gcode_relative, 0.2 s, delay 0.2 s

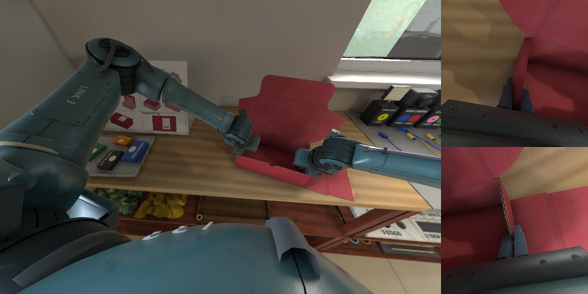R 511 -142 18, 51 0 -86, -1 -100 0, 3. L 518 87 27, 54 -1 -84, -2 -100 0, 9. Base. Head 21 46. Camera 102 29 448, 65 25 -72, 35 -94 0

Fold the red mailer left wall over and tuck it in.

T1 G91 G1 X0.0 Y0.0 Z0.0 A0.0 B0.0 C0.0 S0.0
T2 G91 G1 X0.1 Y1.7 Z-7.2 A4.0 B-0.4 C0.0 S19.9
